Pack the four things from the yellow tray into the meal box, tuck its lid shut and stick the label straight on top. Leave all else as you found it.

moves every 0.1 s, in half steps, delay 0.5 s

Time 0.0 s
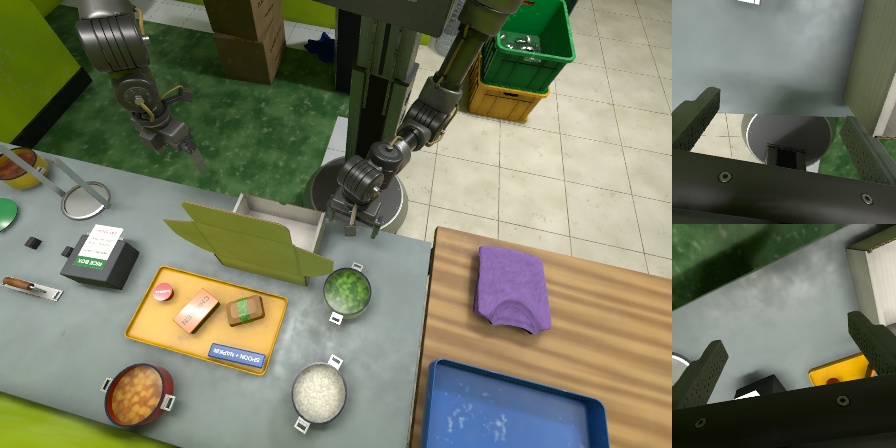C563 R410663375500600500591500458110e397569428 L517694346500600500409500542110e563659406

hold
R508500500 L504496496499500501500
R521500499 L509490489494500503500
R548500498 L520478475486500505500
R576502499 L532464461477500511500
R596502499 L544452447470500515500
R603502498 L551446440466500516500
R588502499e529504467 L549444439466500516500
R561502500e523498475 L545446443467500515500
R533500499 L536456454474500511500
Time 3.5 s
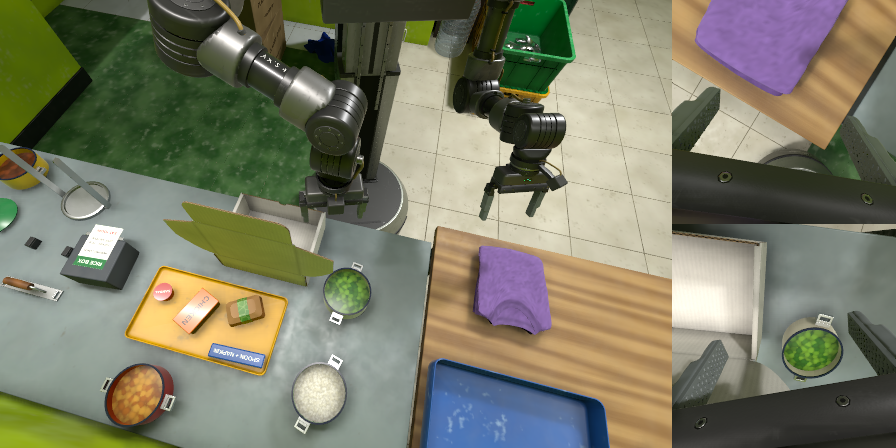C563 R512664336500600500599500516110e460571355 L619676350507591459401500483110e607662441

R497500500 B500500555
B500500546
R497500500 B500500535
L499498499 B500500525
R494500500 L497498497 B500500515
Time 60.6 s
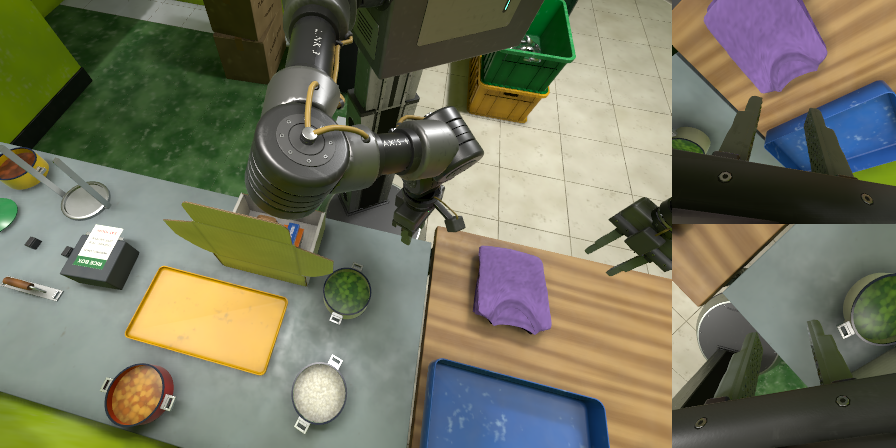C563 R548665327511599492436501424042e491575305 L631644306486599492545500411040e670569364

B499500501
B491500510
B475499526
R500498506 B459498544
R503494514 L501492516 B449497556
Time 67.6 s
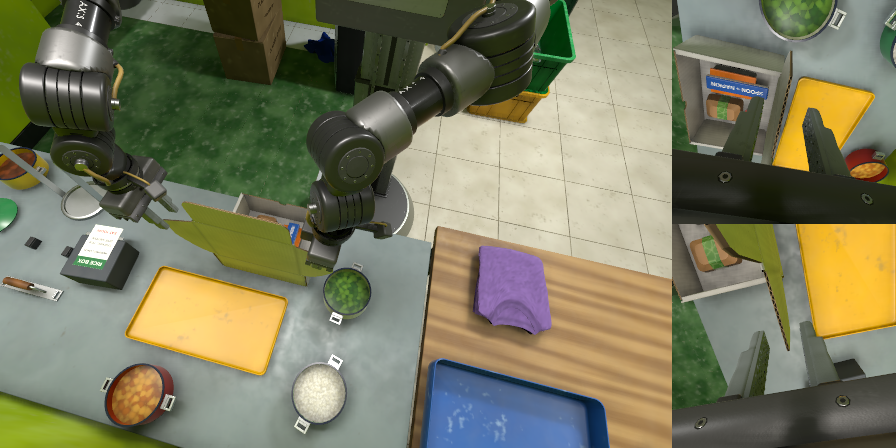C563 R419655328515599497476501403026e418567389 L497655309485599504476501403026e552572347

R500500500499500501474 L500500500500500500482
hold
hold
L501498501
hold
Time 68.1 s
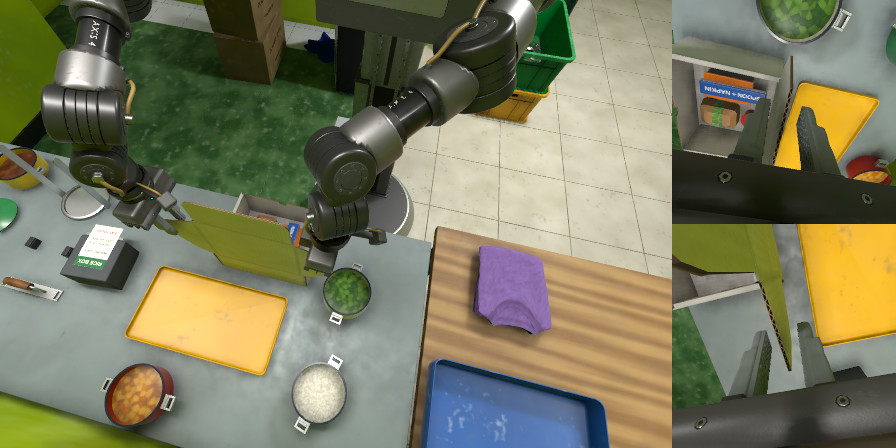C563 R420659328515599497475500403026e418570389 L496659309485599504476500403026e550575348

hold
R500498500499500499500
hold
L500500500
hold
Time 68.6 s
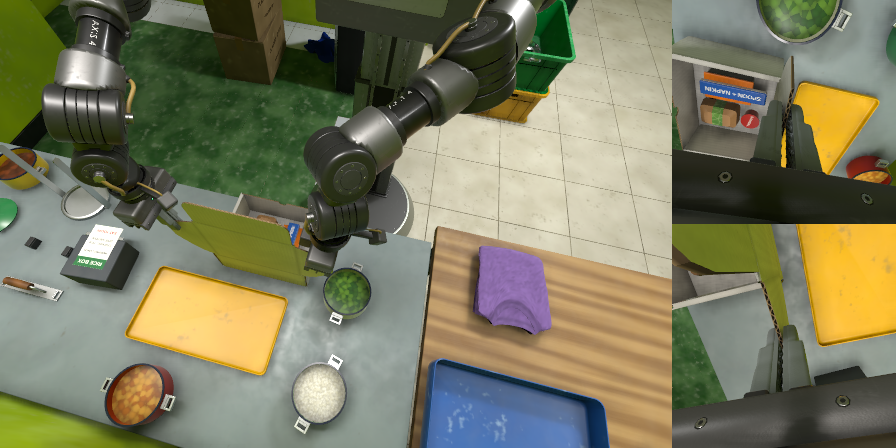C563 R420659328515599496476500403002e418570389 L496659309485599504476500403006e550575348

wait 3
R500496500
hold
hold
R501498504499516499500 L501500504500484500500
R504498510499532499500 L503500511500464500500
R507498516499548499500 L504500518500440500500
R511496520501556499500 L502498526500424500500
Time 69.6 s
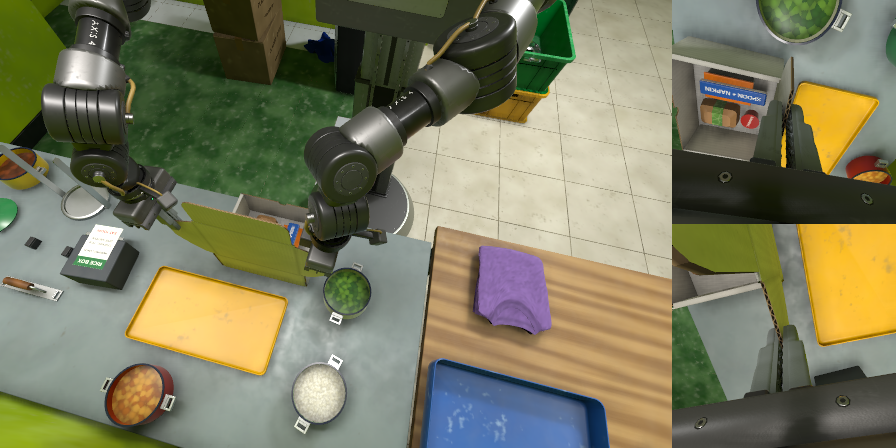C563 R420659328515599496476500403002e418570389 L496659309485599504476500403006e550574348

R515498524501566499500 L501498530500420500500
R518498527501570499500 L497498531499424501500e520506486
R521500527499570499500 L491500531499428501500e509502497
R524500525497570500500e473508529 L488502534497436503513e503506500
R526502522496568498500e478508521 L484504538491464511500e524512491
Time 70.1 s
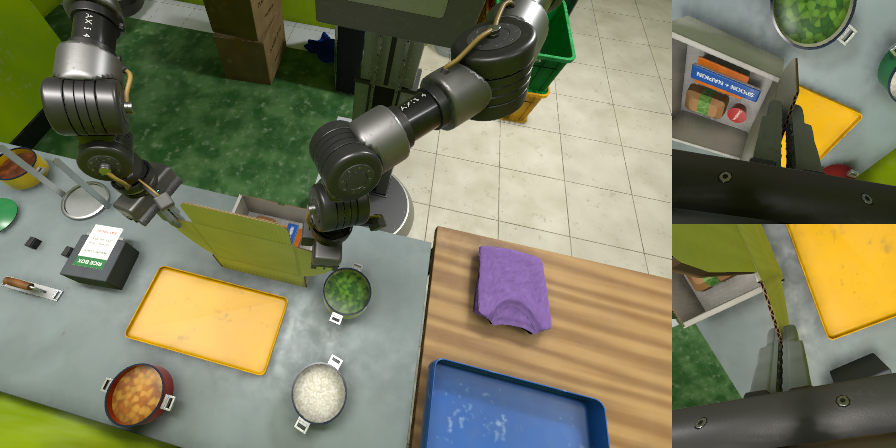C563 R421659330513599492450499413002e411570395 L496659312485599498511500401006e557575344

R529500519496568498500 L478504541487496521527
R532502516493566498500 L478504543484516527500
R535502516490566498500 L478504543484520529520
R534506518489566497500 L479504545484520529500
R534506518486566497500 L478506546484518529507
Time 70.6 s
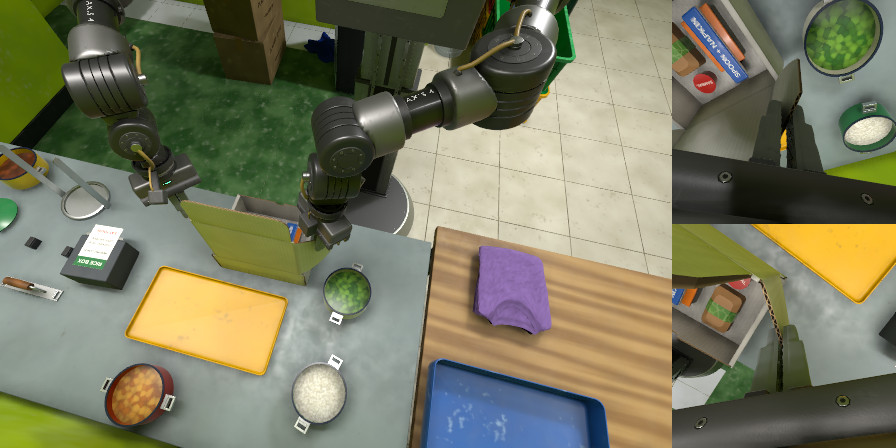C563 R425659336507599484413498450002e404573402 L495659318487599489559499419007e560576343

R532510519482562495500 L481508546488516525500
R531514520476552498500 L485512545493512518500
R526518525472536499500 L491514539497508511500
R519522529472522502500 L496520540
R513526531474510505500 L499524537
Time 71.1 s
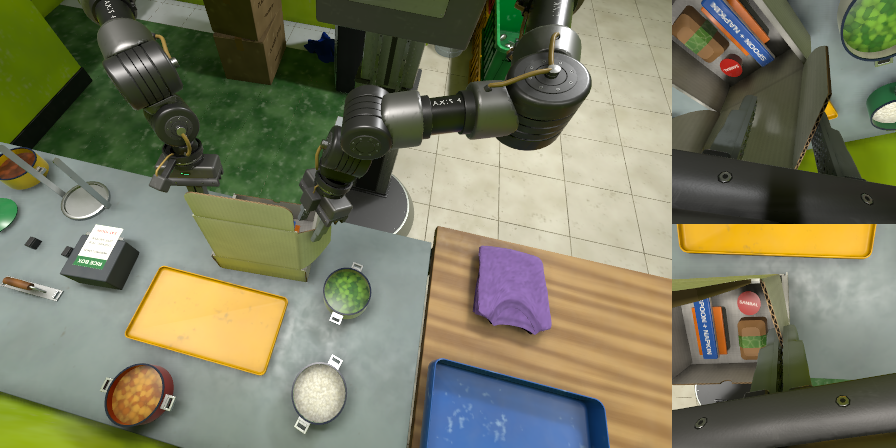C563 R433660340497597475400498505002e402576405 L489660328464591478550499413055e572581338

R511530531474502508500 L502526534
R511532529476496509500e489536529 L505530531
R509534527476494512500e487542535 L506532530
R508534523478492515500 L506532530
R504534521483490517500 L505532526
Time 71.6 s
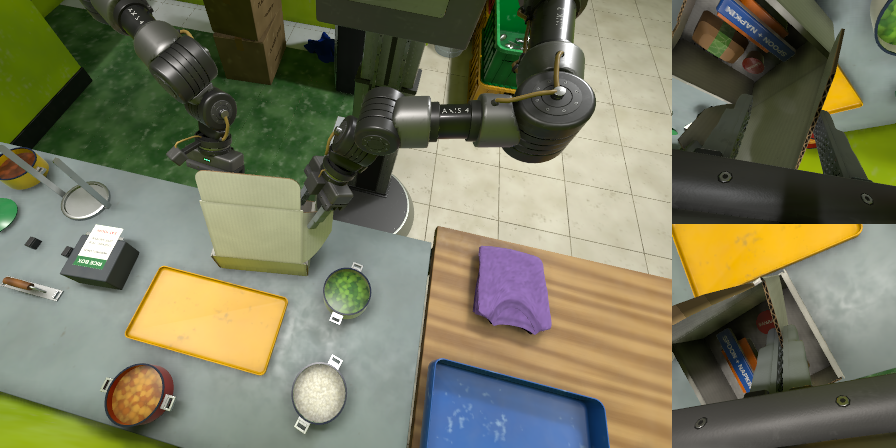C563 R439664346487587453408507539002e398585411 L488664339453585476544499410056e578589338

R500538520490488515500 L502528520
R495540518495488515500 L503524514
R494540517503492511500 L505512509
R495538515 L520504506
L535484499507500502500
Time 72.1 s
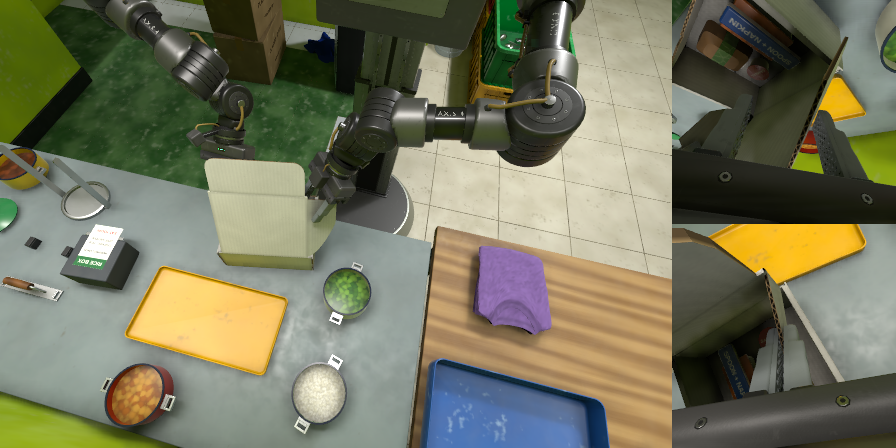C563 R440667351483573434406509534003e393594422 L490668344453584475544498410057e578593338

L550468491511496503497
L538468491528488506497
L520480498546482511500
L503488503556478515500
L500490503560476517500
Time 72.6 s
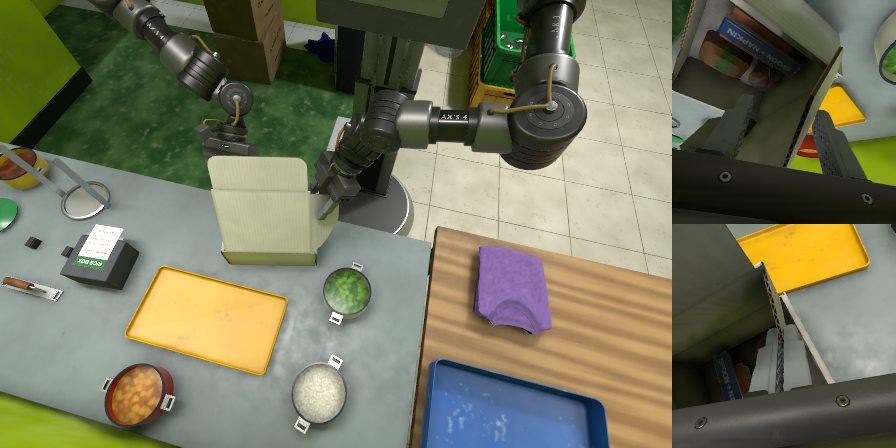C563 R440668352484568428404506528003e391597429 L494669347452585477544500410055e583594338

L498488504560476517500
L497486503560474517497
L496484501560474517500
L496482501558476517500e538530511
R496530507 L496480498559476518500
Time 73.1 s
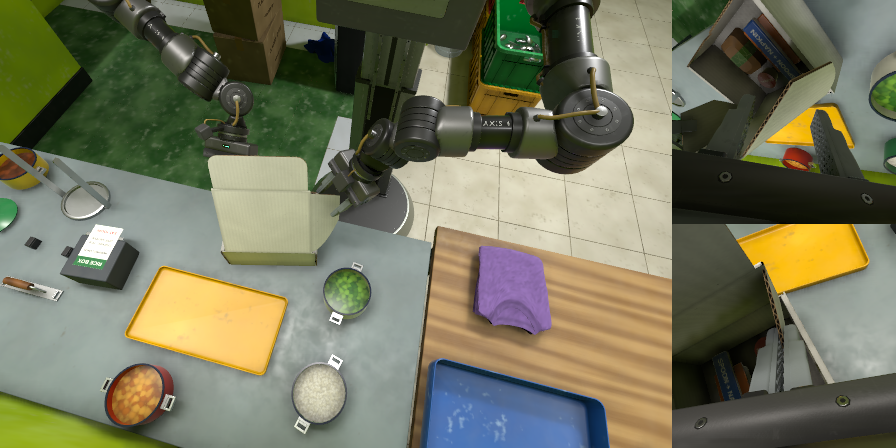C563 R440668352483568428404506528003e391597429 L500664346446584496553530421052e595594336

R496530507510500504500 L496478498559476518497
R496528504 L496480498560476517500
L496478496558476517500
L496478496558476517500
L497478494559476518497
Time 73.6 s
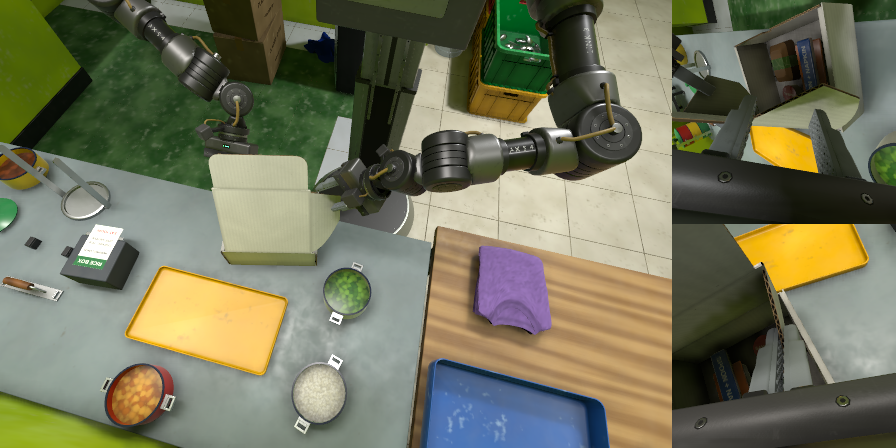C563 R440669353483568429404506528003e391597429 L499659347431568525559573464049e608603339

L496476493560474517500
L497476491560474517500
L497476491560476517500
L499478490558476517497
L497480489555476517500
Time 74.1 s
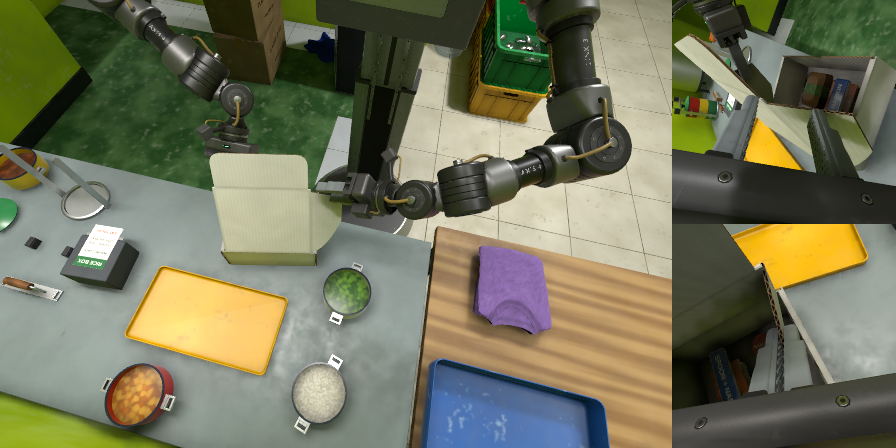C563 R440670353483569429404506528003e391598429 L498653347416541537549586516043e615615345

L497482489548480515500
L499488490535486511500
L499492493523490506500
L499496496511494503500
hold
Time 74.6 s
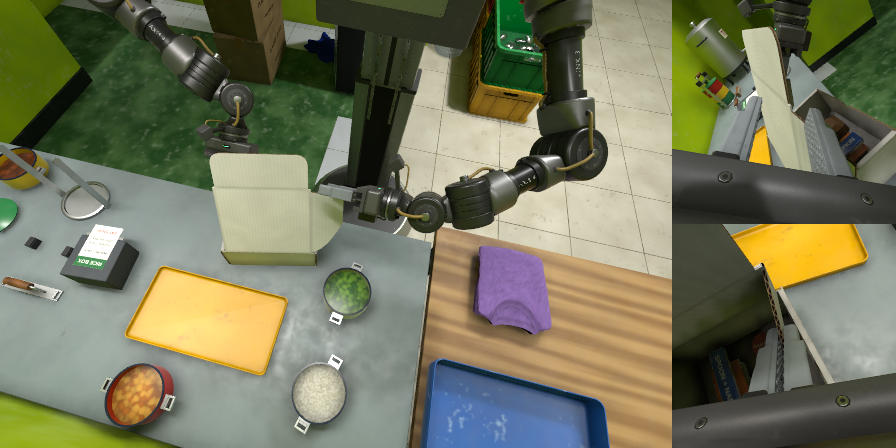C563 R440670353483569429404506528003e391598429 L498647345405511531529571565040e620630355

hold
hold
hold
L499502496
L497504494
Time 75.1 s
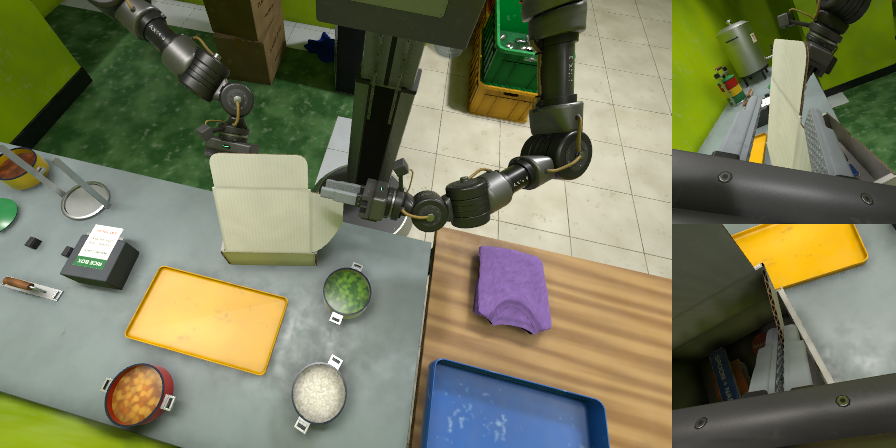C563 R440670353483569429404506528003e391598429 L498645344403500524520559578040e621636360

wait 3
L493502504500498500500
L486502514500494500495
L475502526500488500500
L470502535500484500491
L465502542501482501500
L464502543501482501496
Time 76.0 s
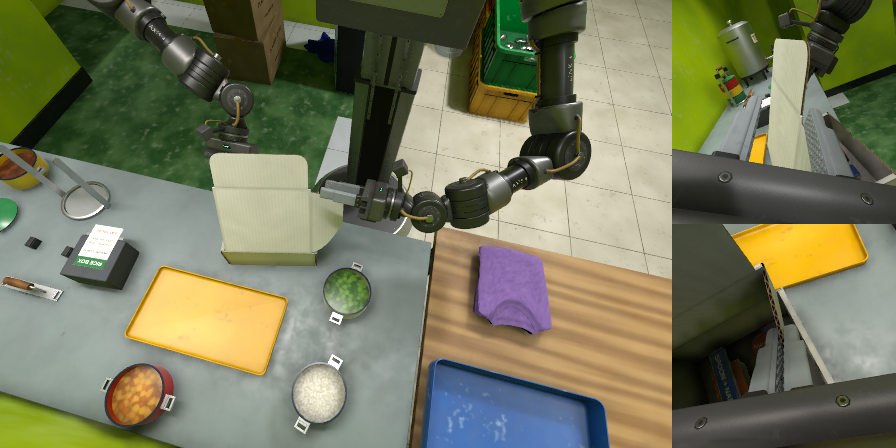C563 R440670353483569429404506528003e391598429 L498645344403500524520559578040e620636360

R496522501 L464502540500482500500
L467502538500482500500
L474502531501486499500
L480500525501490499473
L487500512
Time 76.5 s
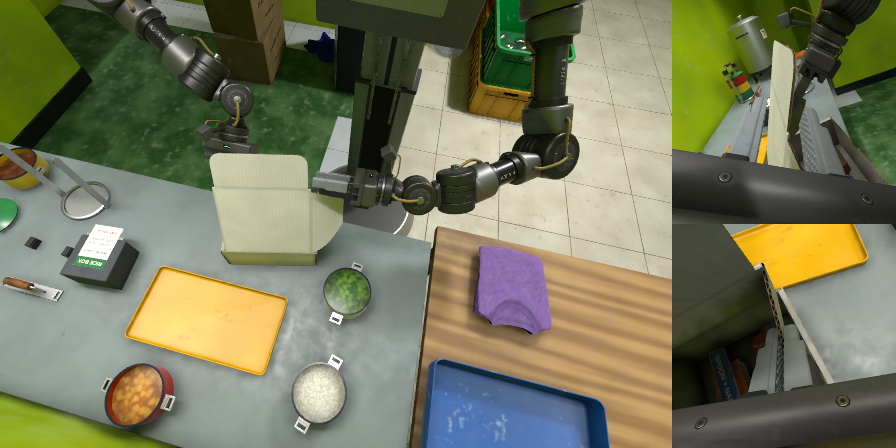C563 R440670353483569429404506528003e391598429 L491645352401500513511559580027e618644368

L494504508
hold
R499512501506500506515
hold
hold
